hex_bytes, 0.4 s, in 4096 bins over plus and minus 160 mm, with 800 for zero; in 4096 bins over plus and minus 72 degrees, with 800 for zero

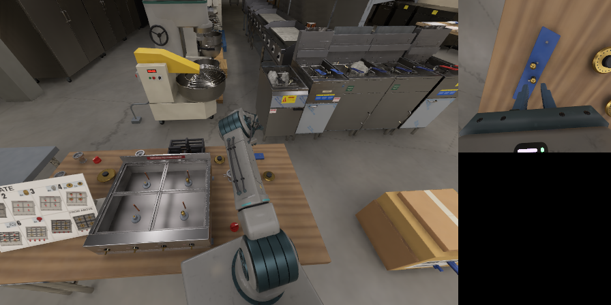R 108 768 756, -1 100 -1, 54 0 -84, 25. Base. Head -21 46. Camera 854, 0 72 69, 100 0 0

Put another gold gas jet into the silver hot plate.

7F97F881B8048017FBC66800800800800800
